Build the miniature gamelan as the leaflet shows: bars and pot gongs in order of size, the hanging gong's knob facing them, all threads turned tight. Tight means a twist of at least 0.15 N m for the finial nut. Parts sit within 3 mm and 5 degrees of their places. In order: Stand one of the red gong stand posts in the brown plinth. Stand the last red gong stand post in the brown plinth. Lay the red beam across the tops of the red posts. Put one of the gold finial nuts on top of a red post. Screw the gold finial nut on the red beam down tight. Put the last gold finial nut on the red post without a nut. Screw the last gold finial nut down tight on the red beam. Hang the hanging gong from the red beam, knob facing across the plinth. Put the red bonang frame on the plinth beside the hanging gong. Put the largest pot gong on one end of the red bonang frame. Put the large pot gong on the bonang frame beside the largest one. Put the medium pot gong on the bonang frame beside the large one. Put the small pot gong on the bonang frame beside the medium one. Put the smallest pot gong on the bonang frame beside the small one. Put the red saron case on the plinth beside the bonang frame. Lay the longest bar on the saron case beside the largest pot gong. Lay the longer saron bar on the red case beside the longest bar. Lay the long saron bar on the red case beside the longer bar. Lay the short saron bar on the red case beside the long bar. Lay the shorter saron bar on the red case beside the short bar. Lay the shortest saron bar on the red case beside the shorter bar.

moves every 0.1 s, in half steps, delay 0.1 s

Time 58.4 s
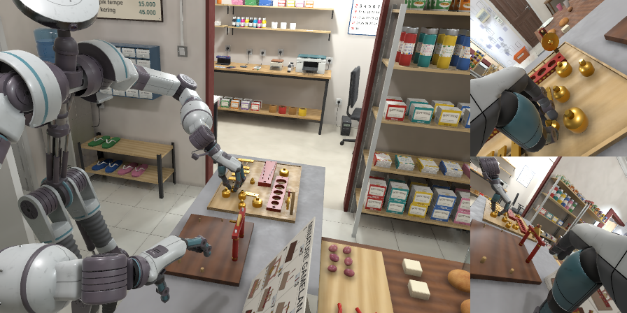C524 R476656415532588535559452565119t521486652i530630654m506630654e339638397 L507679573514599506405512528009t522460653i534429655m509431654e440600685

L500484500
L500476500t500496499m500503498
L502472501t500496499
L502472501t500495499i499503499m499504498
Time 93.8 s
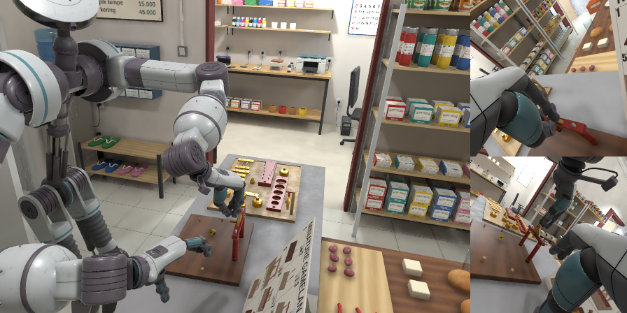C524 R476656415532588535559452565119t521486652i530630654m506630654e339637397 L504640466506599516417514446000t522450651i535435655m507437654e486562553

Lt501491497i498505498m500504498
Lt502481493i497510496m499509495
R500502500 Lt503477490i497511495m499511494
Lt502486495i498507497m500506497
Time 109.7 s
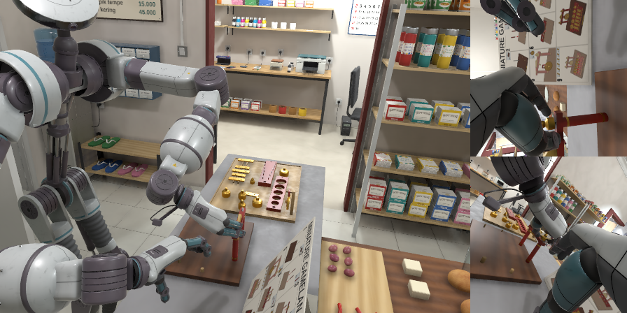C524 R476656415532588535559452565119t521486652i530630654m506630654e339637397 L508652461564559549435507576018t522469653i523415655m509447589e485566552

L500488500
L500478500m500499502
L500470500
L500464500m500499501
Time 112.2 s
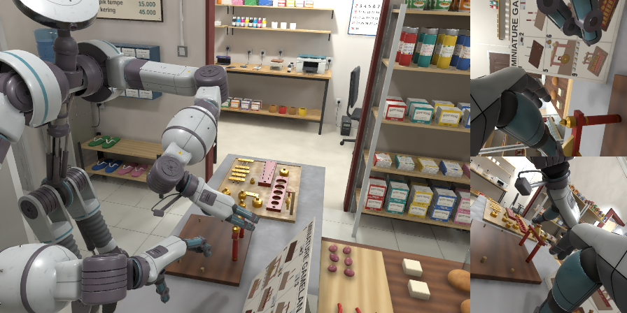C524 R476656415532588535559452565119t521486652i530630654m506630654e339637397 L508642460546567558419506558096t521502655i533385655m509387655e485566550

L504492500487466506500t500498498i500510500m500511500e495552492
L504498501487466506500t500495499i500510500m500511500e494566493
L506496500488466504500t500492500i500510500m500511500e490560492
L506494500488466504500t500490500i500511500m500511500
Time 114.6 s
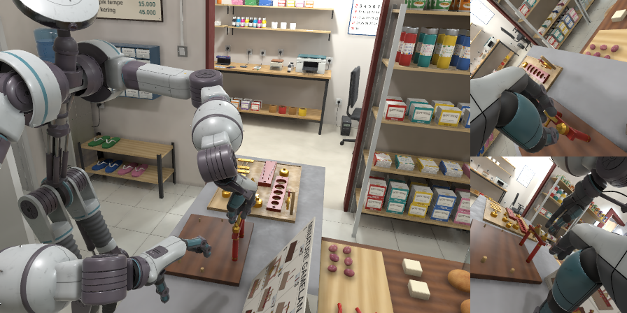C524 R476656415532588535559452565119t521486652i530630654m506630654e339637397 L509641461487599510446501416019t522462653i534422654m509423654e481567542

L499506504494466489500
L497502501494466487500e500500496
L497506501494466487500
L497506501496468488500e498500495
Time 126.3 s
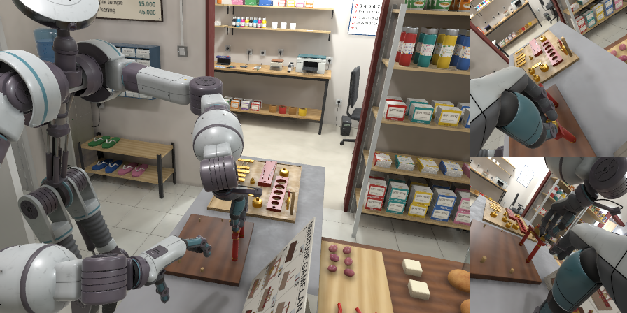C524 R476656415532588535559452565119t521486652i530630654m506630654e339637397 L509649461500600500472500404004t522453652i533431653m509426655e481572542

L500510504500600500500t500486495
L500510504498602499500
L500510504497602501500
L502510505499604502500
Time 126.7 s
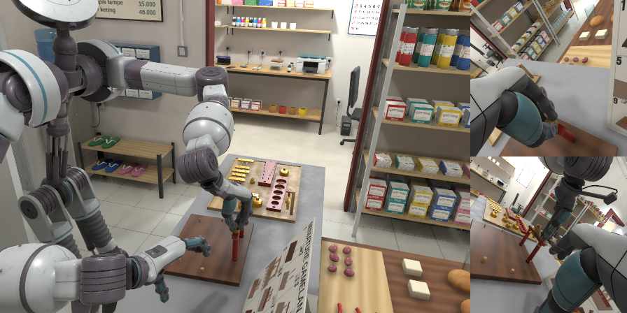C524 R475656415533588535559452565119t521486652i530630654m506630654e339638397 L508649461500600500413500451004t523453652i533431653m508426655e488564560

L503510503499604502500t499487496
L503510503499604502500e518480605
L503510503497604503500e513482601
L503510503497602503500e509488595
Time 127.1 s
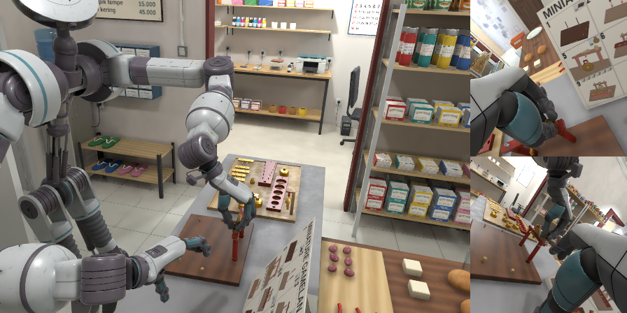C524 R475656415533588535559452565119t521486652i530630654m506630654e339638397 L508649461500600501401500517004t522453653i533431653m508427655e491560576

L503510503497592501500e505492577
L503510503499580502500e501492554
L503512503499572504500e499490536
L504512501499564504500t499488496i500503499m500509496
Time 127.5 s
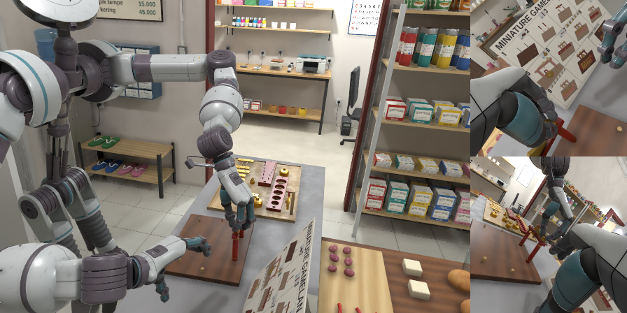C524 R476656415532588535559452565119t521486652i530630654m506630654e339638397 L508649462501600501435500576004t522453653i533431653m508427655e492556591

L504512501499556502500
L504512501499550502500t498488496i500502499
L504512501499548502500
L502510501499550502500e504564512
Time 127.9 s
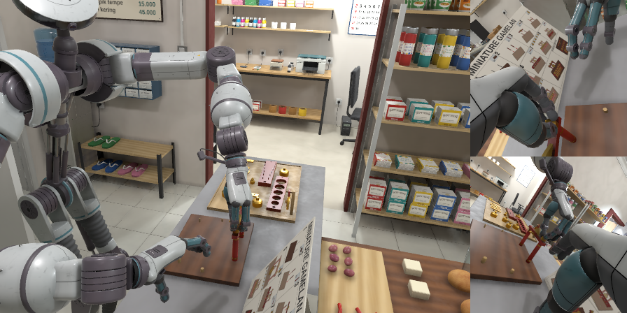C524 R476656415532588535559452565119t521486652i530630654m506630654e339637397 L509649462500600500477500597004t522453653i533431653m509427655e492556594

L503510499501550503500e501600513
L503512499501550503500e497614503
L502512501501552503500e494600489
L502512501501560503500e492576469
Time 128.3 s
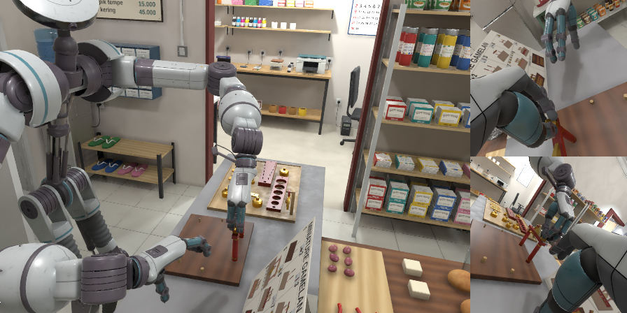C524 R476656415532588535559452565119t521486652i530630654m506630654e339637397 L509649462500600500509500600004t522453653i533431653m509427655e492571596

L503512499501570503500e493554446
L503512499502576501500e492536426
L501512498502588501500e490524404
L501512498504598501500e484512378
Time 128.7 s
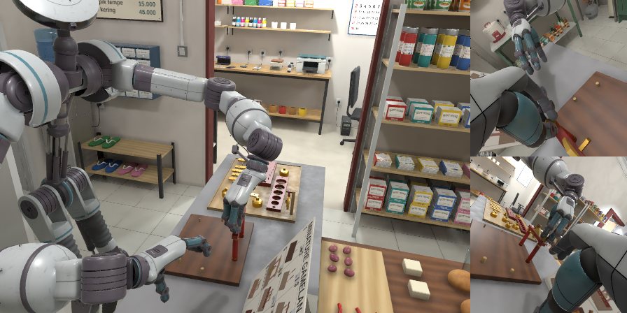C524 R476656415532588535559452565119t521486652i530630654m506630654e339637397 L509649462500600499562501578004t522453652i533431653m509426655e490584581

L501512498504602501500e477500365
L499512497504604500500e470490360
L499512497504604500500e463484362
L499510497504596500500e460484375
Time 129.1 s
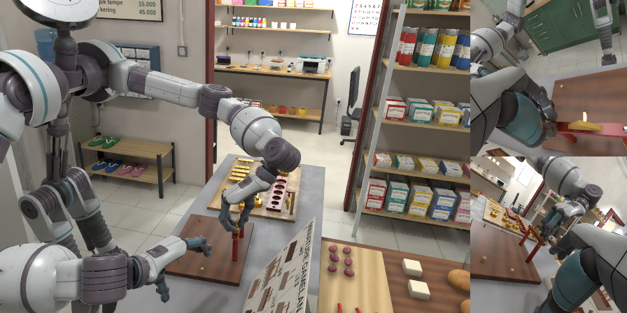C524 R476656415532588535559452565119t521486652i530630654m506630654e339637397 L510649462499600498597501523004t522453653i533431653m509426655e487583561

L498510499504562500500t501486495i499503499m500508496e470490422
hold
hold
hold
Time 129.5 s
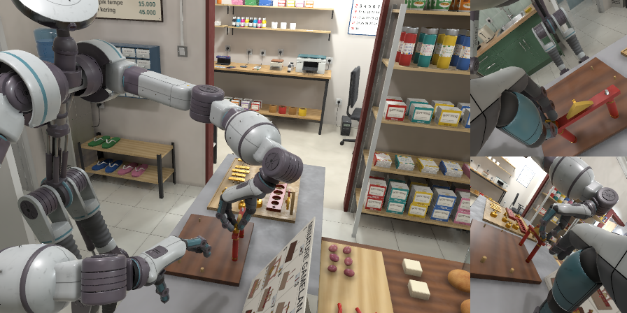C524 R476656415532588535559452565119t521486652i530630654m506630654e339637397 L510649461498600499597501477004t523453652i533431653m509427654e481580545

L497502501t500488496m500507497
L497496501t500496499i500501500m500502499
L499494502t500501500i500499500m500499500
L497496501501494498500
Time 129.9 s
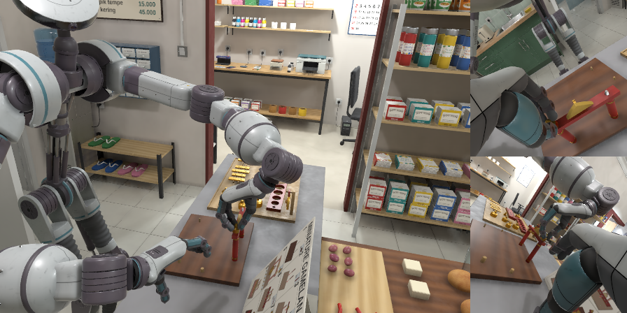C524 R476656415532588535559452565119t521486652i530630654m506630654e339638397 L510649461499600500597501477005t522454653i533431653m509426654e481580545

L497498501501458498500i500499500m500499500
L499502502500418500500t500501500i500498500m500498500e532516596
L502504505497398501500t500502499i500496500m500497500
L500502504497394501500i500496500e532518641
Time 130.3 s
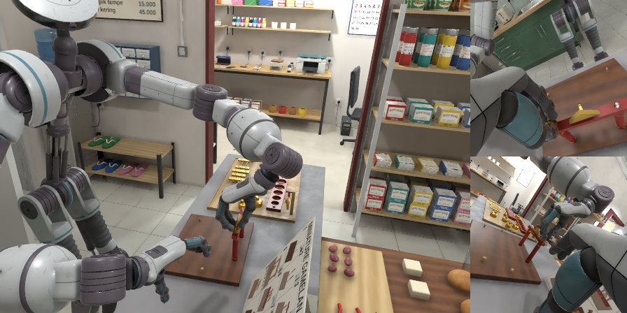C524 R476656415533588536559452565119t521486652i530630654m506630654e339637397 L509648461501600501600499508009t522456653i533429653m509425654e485581554

L499500504495394502500i500498500
L499498502495398502500t500503501i500498501e517498630
L497502501495408502500t499503501i500498501e512480609
L497498501496418500500t499503501i500498501e510458587
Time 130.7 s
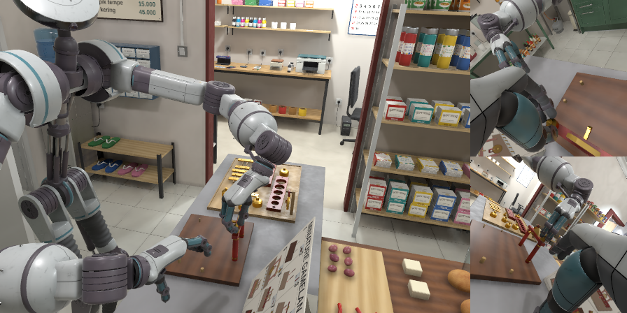C524 R476656415532588535559452565119t521486652i530630654m506630654e339638397 L510648462500600502566499575014t522458652i533426653m509423654e491583581

L497502501496424500500i500498501
L499502502496434500500e505450549
L499502502496442500500t500501500
L500498500498446499500
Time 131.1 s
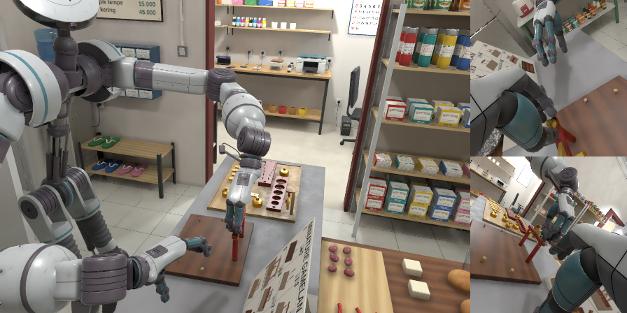C524 R476656415532588535559452565119t521486652i530630654m506630654e339638397 L509648462499600501515499599018t521461653i533423654m509423654e492572595

L498500499498448499500
L498502499498448499500e499484508
L497502501500446500500e499528513
L497502501500446500500e498560510
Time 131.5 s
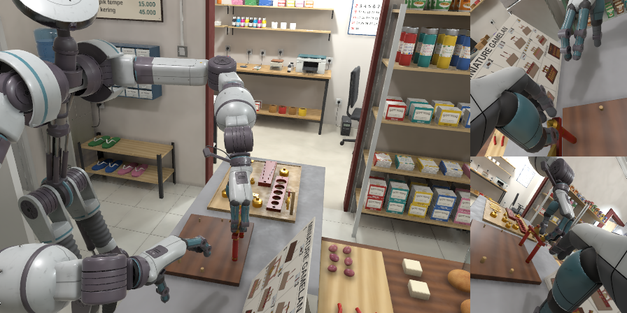C524 R476656415533588535559452565119t521486652i530630654m506630654e339637397 L509648462499600500475500597019t521462653i533423655m509423654e492564597

L500502500501442498500e497568501
L503500499501432498500
L501500498501422498500
L499500497501412498500e497518441
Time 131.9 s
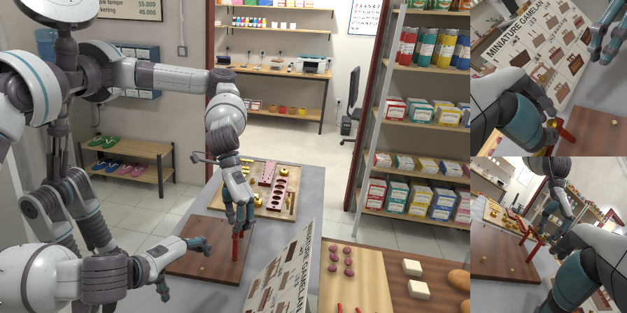C524 R476656415532588535559452565119t521486652i530630654m506630654e339638397 L509648462498600499430499572019t521462653i533423655m509423654e492577595

L498500495503402497500
L500500496503396497500e492520398
L499504497503392499500
L501502498504392500500e480526385
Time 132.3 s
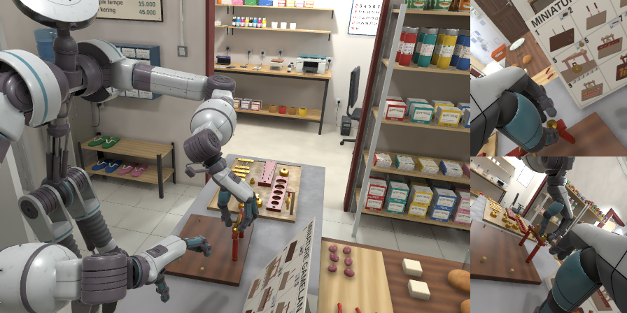C524 R476656415532588535559452565119t521486652i530630654m506630654e339637397 L509648461498600498401499516019t521462653i533423655m509423654e491580582

L499502497506394500500e477494380
L499500497506394500500e477450380
L499498497504394500500e475432386
L501496498504394500500e470466399
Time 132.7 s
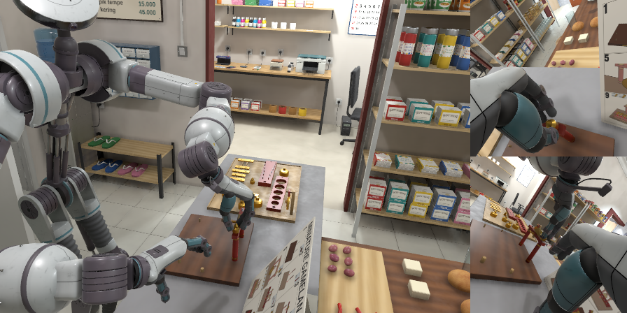C524 R476656415532588535559452565119t521486652i530630654m506630654e339637397 L509649461498600497420497441019t521462653i533423655m509423654e487579560

L502498501506394500500e466486410
L502502501504420501500e474488434
L503496499502464501500
hold
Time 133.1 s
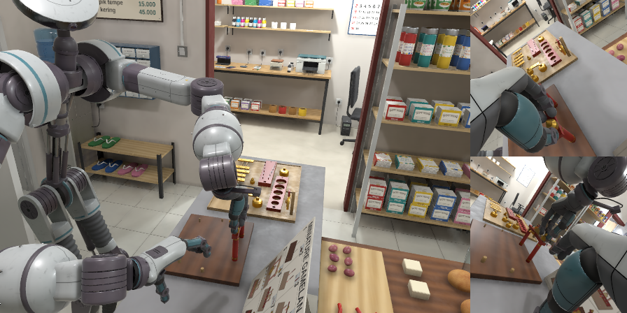C524 R476656415532588535559452565119t521486652i530630654m506630654e339637397 L509648461500600499479499402019t521462653i533423655m509423654e481573542

L497500503502500501500
hold
hold
Lt500496500i500504500m500504500
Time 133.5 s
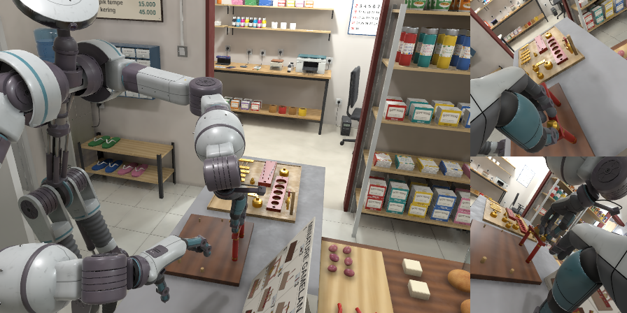C524 R476656415532588535559452565119t521486652i530630654m506630654e339637397 L509648461500600499482499402019t521462653i533423655m509423654e480573541

Lt500495500i500505500m500505500
Li500505500m500505500
L500500500t500496500i500505500m500505500
Lt500499500i500501500m500501500
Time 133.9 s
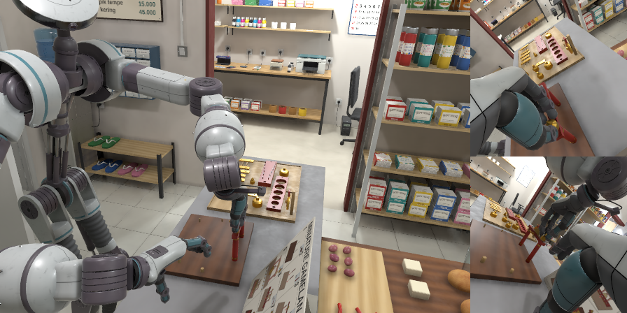C524 R476656415532588535559452565119t521486652i530630654m506630654e339637397 L509648461500600500482500402010t522458653i533427655m509427654e480573541

Lt500494498i500502499m500503498
Lt501491497i500503498m500504497
Lt501493498m500504498
L500504500500510500500t501493498m499506498
L500512500500524500500t501490497i499503499m499507497
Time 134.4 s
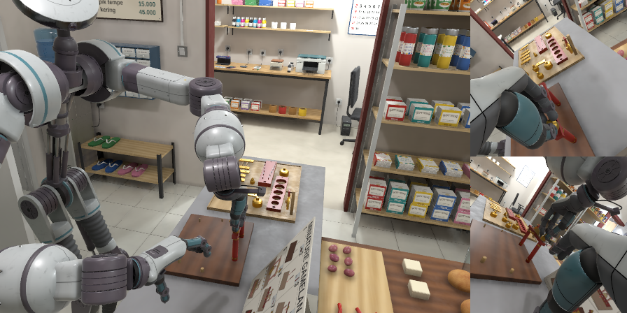C524 R476656415532588535559452565119t521486652i530630654m506630654e339637397 L509648461500600500481500402005t522455653i533431653m509427654e480573541

L499514502499550502500t501488496m499508497
L499512502499580502500t501487496i499504499m500509496
L501510503500598500500t500486495i499505498m500510496
L501510503500604500500t500485495i499506498
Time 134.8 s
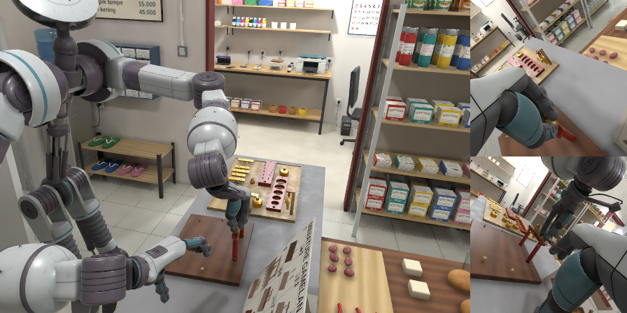C524 R476656415532588535559452565119t521486652i530630654m506630654e339637397 L509649461499600500440500420004t523454652i533431653m509427654e483570547

L501510503497604501500
L501510503497604501500
L501510503497604501500
L501510503499604502500e518482603
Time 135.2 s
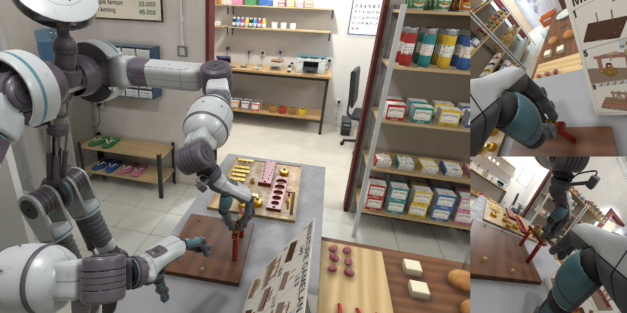C524 R476656415533588535559452565119t521486652i530630654m506630654e339638397 L508649461500600501400500494004t522454652i533432653m509428654e490562570

L501510503499602502500t500486495i499504499e513482599
L501510503499602504500e509488595
L501510503497596503500e505492581
L501510503497584503500t500487496i499503499m499509496e502492561
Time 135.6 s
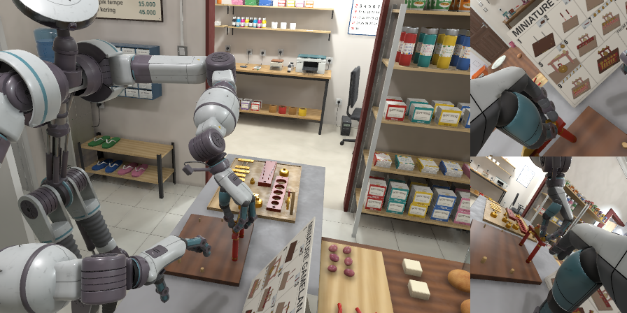C524 R476656415532588535559452565119t521486652i530630654m506630654e339638397 L509649462500600501418499557004t522454652i533432653m509428655e492558584

L501512503499574504500e500490539
L501512503499564502500t500488496e500490522
L501512503499556502500
L501512503501550503500
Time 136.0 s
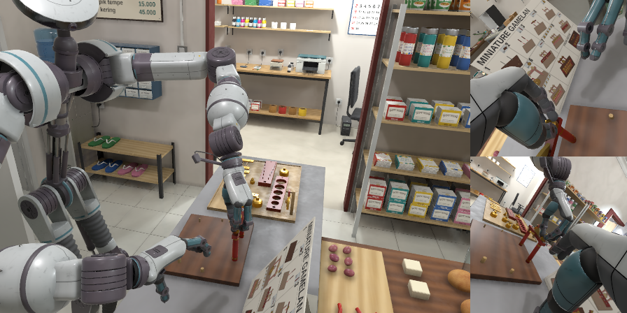C524 R476656415532588535559452565119t521486652i530630654m506630654e339638397 L509649462500600500457500591004t522454652i533432653m508428654e492554593

L504512501501548503500
L502510501499550502500e502556511
L502510501499552502500e501594515
L502512501501552503500e497614507
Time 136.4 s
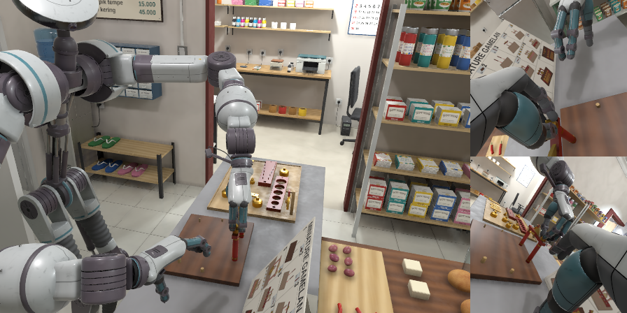C524 R476656415532588535559452565119t521486652i530630654m506630654e339638397 L509649462500600499493501600004t522454652i533432653m508428654e493559595

L502512501501550503500e494606493
L502512501501556503500
L502512501502568501500t498488496
L502512501502576501500
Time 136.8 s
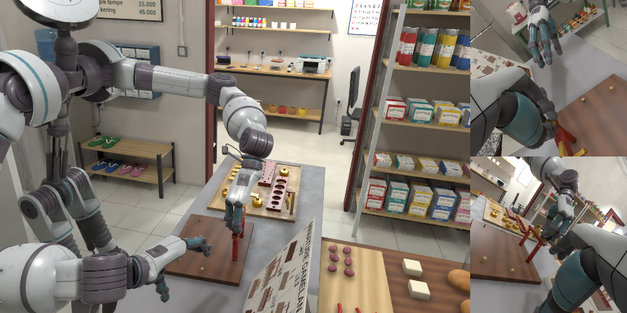C524 R476656415532588535559452565119t521486652i530630654m506630654e339638397 L509649462500600499534501594004t523454652i533432653m508428654e492579594

L502512501502586501500e490526408
L503512499504596501500e485510383
L501512498504602500500e479498366
L501512498504604500500e472490361
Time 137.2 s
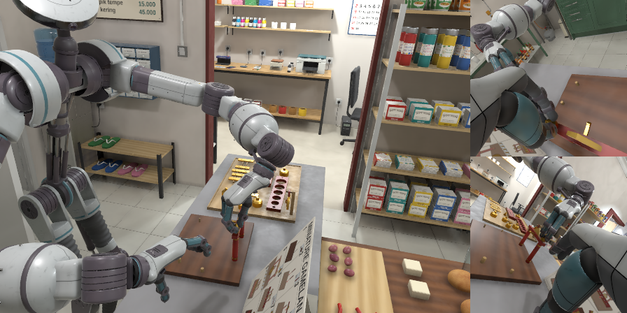C524 R476656415532588535559452565119t521486652i530630654m506630654e339637397 L509649462499600498585502553004t522454652i533432653m508428654e490584576

L501512498504604500500e464484360
L501510498504600500500e459482371
L499510497505568498500t501487496i499504499m500508497e468488415
L498510499505528498500e485496462
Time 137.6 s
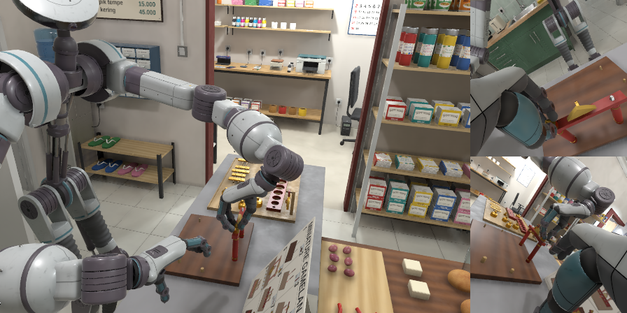C524 R476656415532588535559452565119t521486652i530630654m506630654e339637397 L510649461498600498599501483003t522454652i533432653m508428654e483581549

hold
hold
L499502502t500490497i500503499m500506498
L499496502t500496499i500501500m500502499
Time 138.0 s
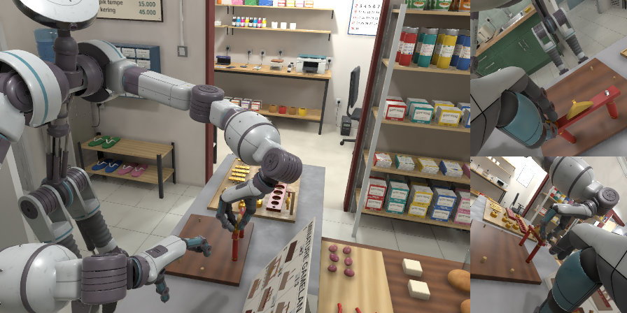C524 R476656415532588535559452565119t521486652i530630654m506630654e339638397 L509649461499600500597501477004t522454652i533432654m508428655e481580544

L499496502t500500499i500499500m500500499
L499496502500494500500t500501500m500499500
L499498502498458499500i500499500m500499500
L500502500498418499500t500501500i500499500m500499500e532516596
